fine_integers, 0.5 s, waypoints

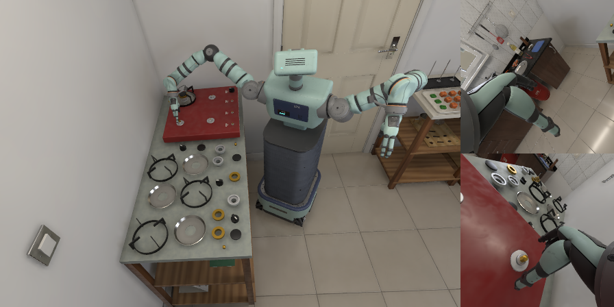R 307 -636 114, 0 0 -100, 88 48 0, 60, tips 13 -10 103, 13 87 104, 5 36 63. L 400 426 385, 0 0 -100, -97 -25 0, 81, tips 13 10 103, 18 -89 104, 3 -90 105. Base. Camera 1217 329 1118, -56 -39 -73, -48 87 -9
30727,-63610,11387,16024,26997,-6,5966,1254,-1048,10317,1303,8715,10449,492,3640,6292,39965,42625,38498,-24857,19153,24,8060,1271,1034,10331,1780,-8904,10426,346,-8953,10525,0,0,0

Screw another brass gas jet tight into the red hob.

30753,-63581,11929,16019,26997,0,5931,1259,-1062,10313,1288,8894,10434,494,3638,6280,39939,42604,38513,-24868,19161,6,8060,1271,1034,10331,1780,-8904,10426,346,-8953,10525,33,32,-6
